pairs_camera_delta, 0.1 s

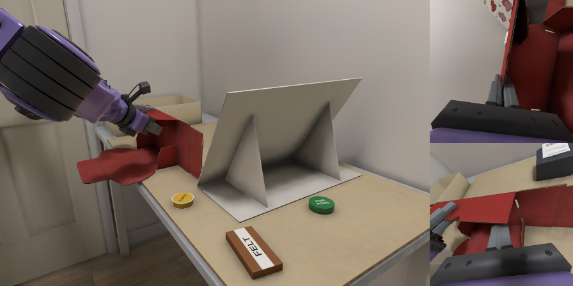R -175 -41 846, 45 26 85, 75 40 -52, 0. L -219 -108 954, 98 8 18, -12 97 23, 7. Base. Camera 1112, -2 -95 -31

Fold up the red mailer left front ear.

R: position x=-6 y=-13 z=+9 rotation rx=-0.1 ry=-0.1 rz=+0.0 grip=+1 | L: position x=+0 y=+3 z=+1 rotation rx=+0.0 ry=-0.2 rz=+0.3 grip=-7 | base forward=+0 left=+0 turn_left=+0.0
